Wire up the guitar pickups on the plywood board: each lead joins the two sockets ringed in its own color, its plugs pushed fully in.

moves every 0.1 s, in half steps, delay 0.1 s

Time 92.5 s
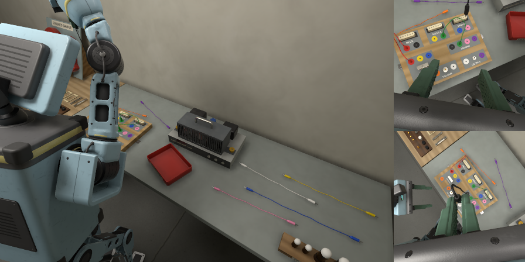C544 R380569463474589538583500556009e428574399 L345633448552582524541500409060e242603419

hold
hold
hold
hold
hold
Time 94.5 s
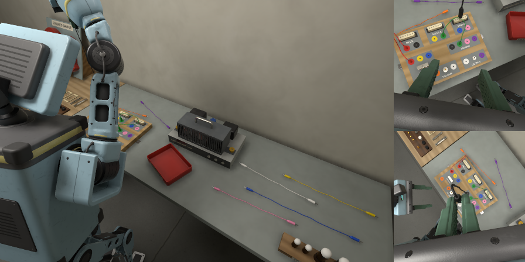C544 R380569463474589538583500556009e428574399 L345633448552582524541500409060e242603419

hold
L522512512500500500490
L547526527
L571540544
L584546553500500500490
L587550553e580498554
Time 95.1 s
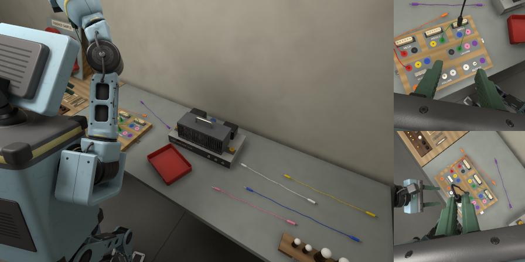C544 R380569463475589538583500556009e428574399 L352636452552582523541500409050e250602425

L580546548e578500545
L566538539e567506536
L553530530e553508527
L539520524
L526516517
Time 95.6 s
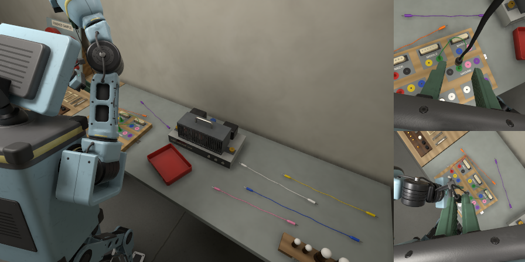C544 R380569463474589538583500556009e427574399 L373648464552582523541500409040e269603437

L514508509
hold
hold
hold
L496498498
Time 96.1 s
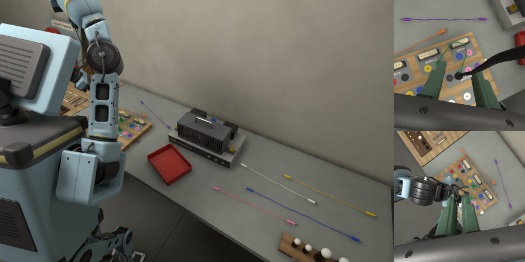C544 R380569463474589538583500556009e427574399 L378651467552582524541500409040e273604438

L492496497499500499500
L493496498
L497498500500500500460
L500500500
L500500500
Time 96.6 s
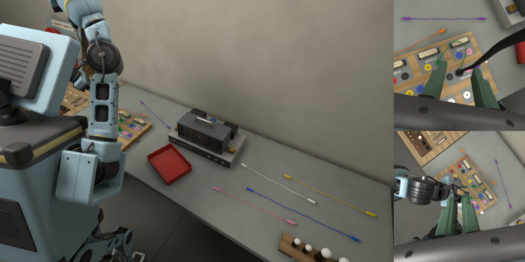C544 R380569463474589538583500556009e427574399 L376651467553582523541500409031e271604438

hold
hold
hold
R500506500 L499502501
R497534503500506500500 L493510510500502500500
R496566504503510500500 L487518518500506500500
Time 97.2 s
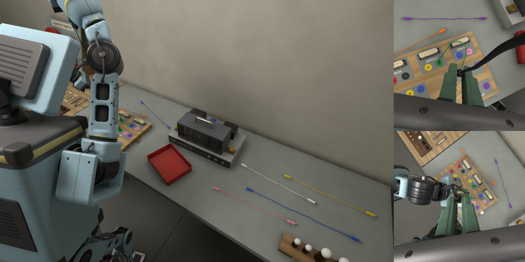C544 R380569463475589538583500556009e428575399 L376651467552582523541500409009e271604438

R493594507503514500500 L481526526500510500500
R493608507504516502500e568548524 L479528530499510501500
R490620507504518502500e562548519 L472534534499512501500
R488626505504518502500e549552520 L469540540501514501500
R487634507503518503500e539556521 L464546544501516501500
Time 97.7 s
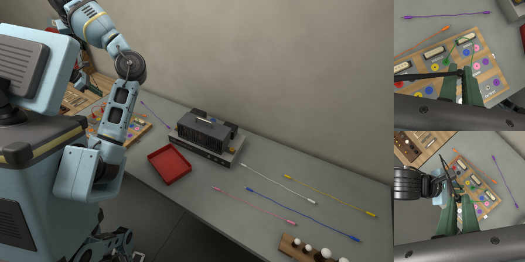C544 R378594465480587544589498545009e445586405 L371657474554582518533500406009e268611439

R488634508503520503500e532556520 L464546547500516500500
R490630507506520503500e521550519 L464544547500518500500
R488632508506520503500e515550519 L463546545500518500500
R488628508506518503500 L464544544500516500500
R490626507506516503500 L464546544501514501500
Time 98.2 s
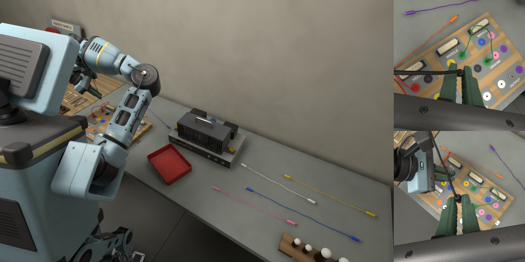C544 R375630467486585551596499528009e453601411 L362670486556582509517499401009e265622440

R491616505506512503500 L467546541503514500500
R496610504504510502500e497550517 L472546537501514499500
R497604503501508501500e497546514 L475548534500512500500
R497598503501506501500e495546513 L476546530500510500500
R497592503e497548511 L481548523501508499500
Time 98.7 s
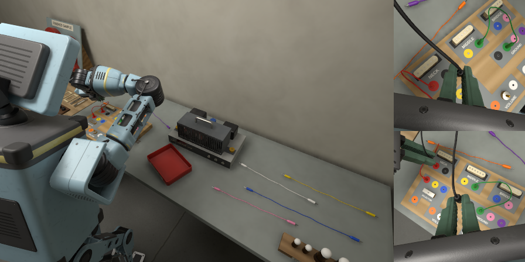C544 R373662468490582556599500517009e453615416 L354682497557582502504499400009e266632441

R499586501e497546508 L487548518501508499500
R500586500e498548507 L491550511
R500582500e497546506 L497544506
R500582500e494548505 L500542500
R501578501e494546503 L500536500
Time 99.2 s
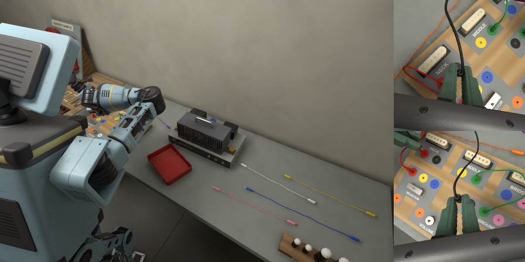C544 R372686468491582556599500516009e452628418 L350695501558582499498500400009e269640442

R501572501e494542503 L500532500
R500558500e496534501 L500526500
R500536500 L500516500
R500512500 L500504500
hold
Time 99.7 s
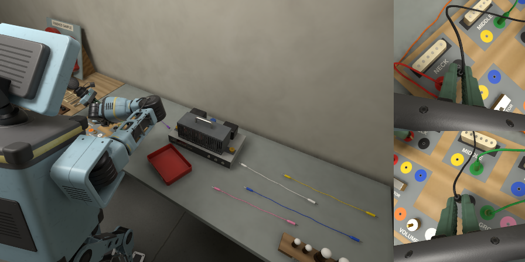C544 R372703468491582557599500516009e450638418 L350702501558582499499500400009e270643442

R499500499500502500500
hold
hold
R504502502 L503502500
R508506500 L508504500
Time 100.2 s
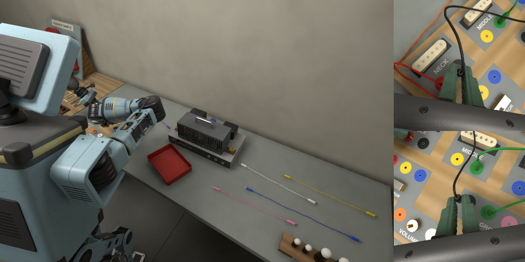C544 R372703468491582557599500516009e450638419 L350703501558582499499500400009e270643442

R511508500501500501500 L513506499
R513510499503500500500 L514506501
R510512499503500500500 L513508499
R508512500 L511510498
R506512500 L507512499
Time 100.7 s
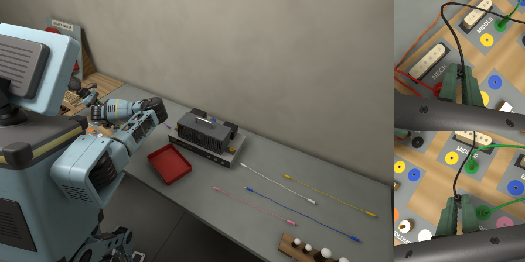C544 R375705467491581558599500516009e452640418 L353704501558582499499500400009e272644443

R503512500 L503512500
R500512500 L500512500
R500512500 L500510500
R500510500 L500508500
hold
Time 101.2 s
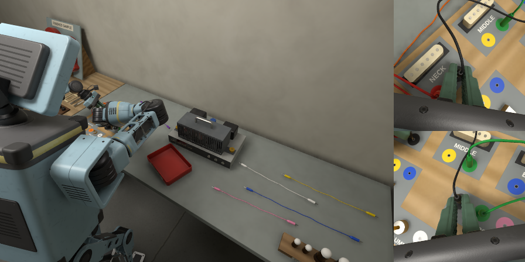C544 R375707467491581558599500516009e453642417 L354707500558582499499500400009e273646443

hold
R501508501 L499510501
R500516500 L497518500
R501520499 L496522501e503502500
R501522499 L496522501
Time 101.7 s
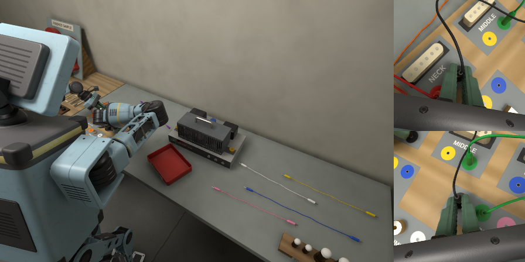C544 R375709467491580559599500516009e453643417 L354708500559581499499500400009e273647443

R501526499 L496528501
R501526499 L496532501
R501526499 L493530501
R503530497e496506501 L493530501
hold
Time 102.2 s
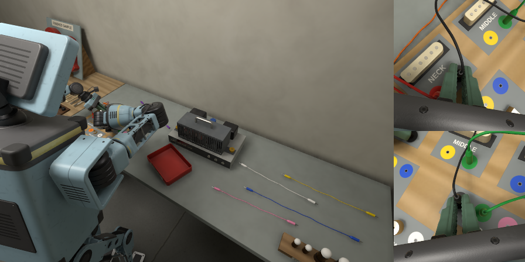C544 R375711467490579560599500516009e453644417 L355710500559581500499501400009e274647443

hold
hold
R501516499 L496518501
R501504501 L499506501
R500502500 L499502501
R500502500497500500512 L499502501500500503512
